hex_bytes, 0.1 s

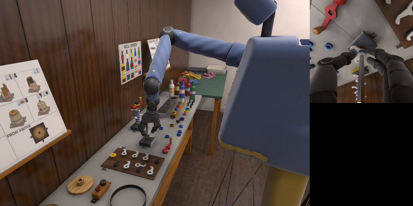R -47 636 1127, -12 94 33, -94 0 -35, 30, tips 0 -27 176, 15 26 178, -15 27 178. Base. Camera 736, 0 36 93, 100 1 0

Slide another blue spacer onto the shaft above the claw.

8967637937FE850801CB58007F080180081680180080B80E800800800
